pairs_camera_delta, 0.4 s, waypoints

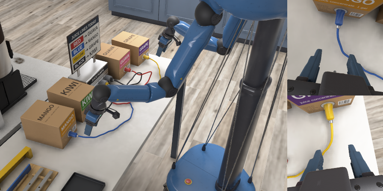R 108 -270 2030, -27 66 70, 50 -52 69, 56. L -236 146 1471, -30 69 66, 34 -57 75, 56. Base. Camera 1133, 2 -79 -61

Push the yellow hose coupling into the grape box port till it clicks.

done
